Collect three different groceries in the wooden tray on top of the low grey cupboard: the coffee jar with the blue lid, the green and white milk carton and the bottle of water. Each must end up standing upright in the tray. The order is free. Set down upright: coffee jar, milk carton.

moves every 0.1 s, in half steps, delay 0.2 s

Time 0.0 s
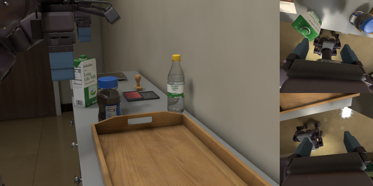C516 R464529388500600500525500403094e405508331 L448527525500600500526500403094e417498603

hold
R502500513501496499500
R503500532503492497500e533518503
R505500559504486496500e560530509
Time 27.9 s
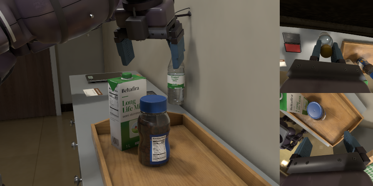C516 R507524390515594531590500457093e431515339 L535538518533594507520500402031e449507563

L492444458500506500500
L489444435500512500500
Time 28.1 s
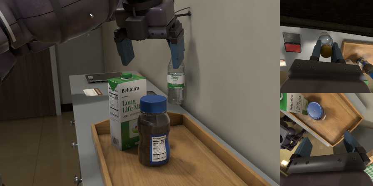C516 R507524390515594531590500457093e431515339 L535535517533594507520500402031e449505561

L489452417501516499500e504476442
L487460410501518499500e503476438
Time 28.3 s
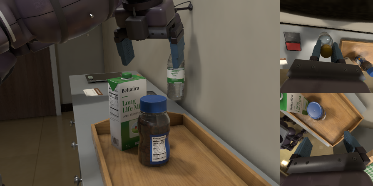C516 R507524390515594531590500457093e431515339 L533528510533594505516500401031e449502556

L484466402500518500500e501482433
L483472400500520500500e504490430
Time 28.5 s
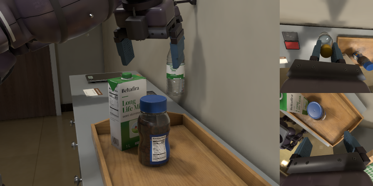C516 R507524390515594530590500457093e431515339 L533524503534594504511500401031e450500549

L484480399500520500500e501492428
L486482400499518499500e498496428
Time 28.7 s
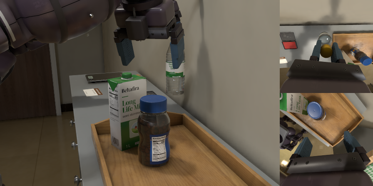C516 R507524390515594531590500457093e431515339 L530521489534594501501500400031e450499542

L484486404499518499500e498500428
L486494411500518500500e494502429
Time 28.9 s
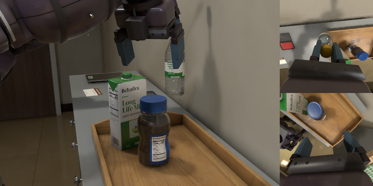C516 R507525390515594530590500457093e431515339 L529519481534594499496500400031e450498533

L488500430500514500500e493500442
L491510448500510500500
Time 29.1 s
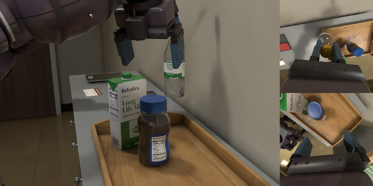C516 R507524390515594531590500457093e431515339 L528518471534594496489500401031e450498525

L493532464500510500500
L494558471500512500500
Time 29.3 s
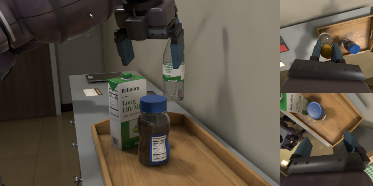C516 R507525390515594531590500457093e431515339 L527519463534594495484500401031e449499521

L498576479500510500500
L498582487500506500500
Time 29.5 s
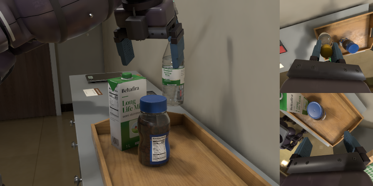C516 R507524390515594531590500457093e431515339 L526526459533594493479500402031e450502521

L497568494e511526518
L499550499
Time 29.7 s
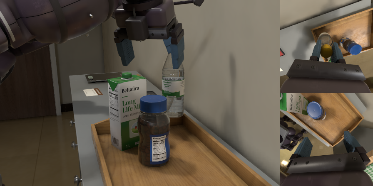C516 R507525390515594531590500457093e431515339 L526535457533594492477500403031e452507523

L497534500
L497526500
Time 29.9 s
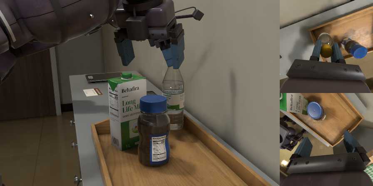C516 R507524390515594531590500457093e431515339 L526541457533594492477500403031e453509524

L500512500
hold
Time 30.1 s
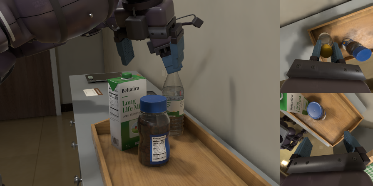C516 R507524390515594531590500457093e431515339 L526544457533594492477500403031e454510525

hold
L500504500
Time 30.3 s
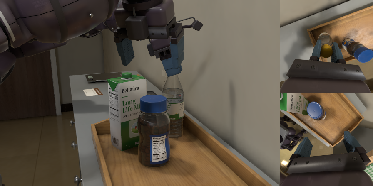C516 R507524390515594531590500457093e431515339 L526544457533594492477500403031e454510525

L500498500
hold
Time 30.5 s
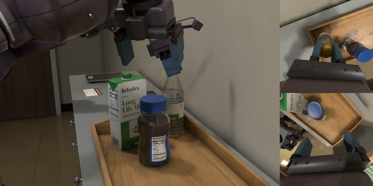C516 R507524390515594531590500457093e431515339 L526544457533594492477500403031e454510525

hold
hold
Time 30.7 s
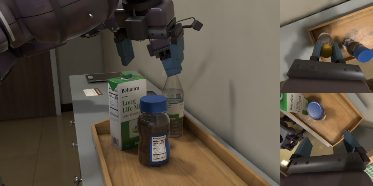C516 R507525390515594531590500457093e431515339 L526544457533594492477500403031e454510525

hold
hold
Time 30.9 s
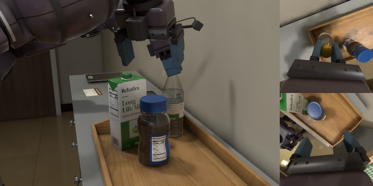C516 R507524390515594531590500457093e431515339 L526544457533594492477500403031e454510525

hold
hold
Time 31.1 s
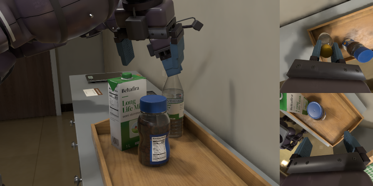C516 R507524390515594531590500457093e431515339 L526544457533594492477500403031e454510525

L500498500500500500518
L500500500
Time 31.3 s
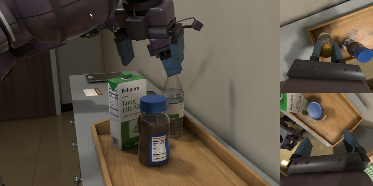C516 R507524390515594531590500457093e431515339 L526544457533594492477500403031e454510525

hold
hold
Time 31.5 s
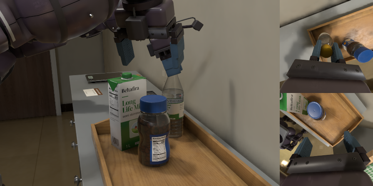C516 R507524390515594531590500457093e431515339 L526544457533594492477500403031e454510525

hold
hold
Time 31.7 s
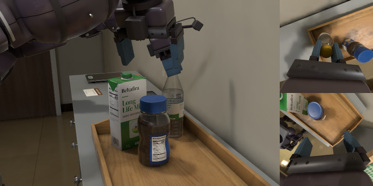C516 R507524390515594531590500457093e431515339 L526544457533594492477500403046e454510525

L500500500500500500512
L500488500
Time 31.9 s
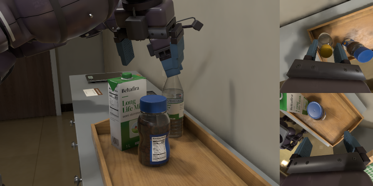C516 R507524390515594531590500457093e431515339 L526544457533594492477500403049e454511525

L500472500500500500519
L497452500
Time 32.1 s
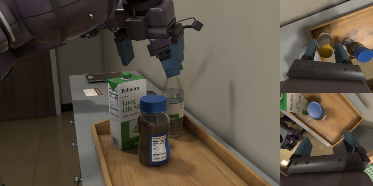C516 R507524390515594531590500457093e431515339 L526543457533594492477500403061e454510525

L493436502500500500520
L478428509
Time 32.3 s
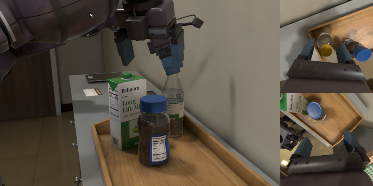C516 R507524390515594531590500457093e431515339 L526540457533594492477500403080e453508524

L456434522e488456546
L438448533e488456570
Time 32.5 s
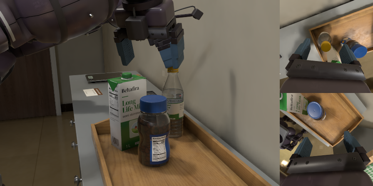C516 R507524390515594531590500457093e431515339 L523531458533594492477500403094e452504525

L429464536e488468578
L435480533e496492570
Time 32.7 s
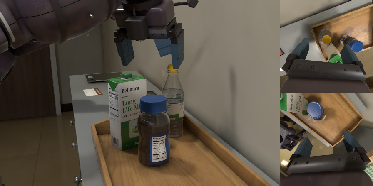C516 R507524390515594531590500457093e431515339 L519526460534594492477500403094e451499532

L449492526e500506554
L471502517
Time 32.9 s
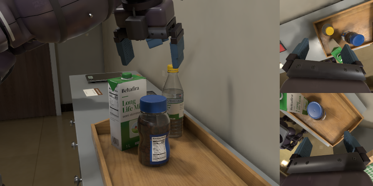C516 R507524390515594531590500457093e430515339 L511522464534594492477500403094e450498540

L487498505
hold
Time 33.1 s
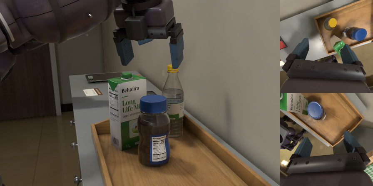C516 R507525390515594531590500457093e431515339 L506522467534594492477500403094e450499544

hold
L503504503
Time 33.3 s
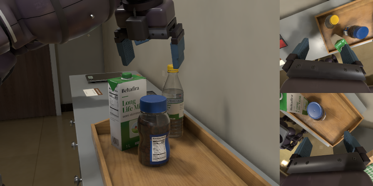C516 R507524390515594531590500457093e431515339 L505521467534594492477500403094e450498544

hold
hold
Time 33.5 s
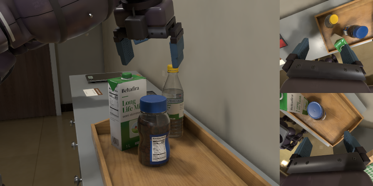C516 R507524390515594531590500457093e431515339 L505522467533594492477500403094e450498544

hold
hold
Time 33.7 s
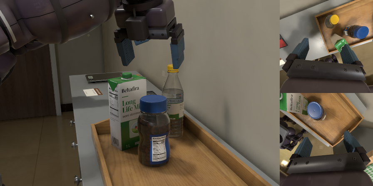C516 R507524390515594531590500457093e431515339 L505522467533594492477500403094e450498544

hold
hold
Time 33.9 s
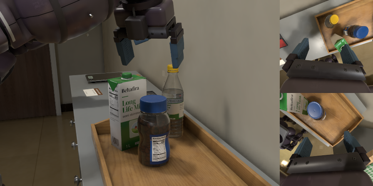C516 R507524390515594531590500457093e431515339 L505522467533594492477500403094e450498544

hold
hold
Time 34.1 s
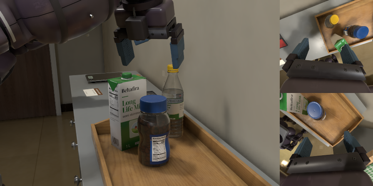C516 R507524390515594531590500457093e431515339 L505522467533594492477500403094e450498544

hold
hold
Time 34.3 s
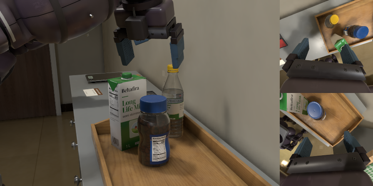C516 R507524390515594531590500457093e431515339 L505522467533594492477500403094e450498544

hold
hold
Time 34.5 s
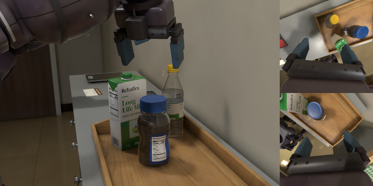C516 R507524390515594531590500457093e431515339 L505522467533594492477500403094e450498544

hold
hold
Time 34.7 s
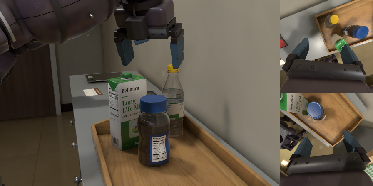C516 R507524390515594531590500457093e431515339 L505522467533594492477500403094e450498544

done
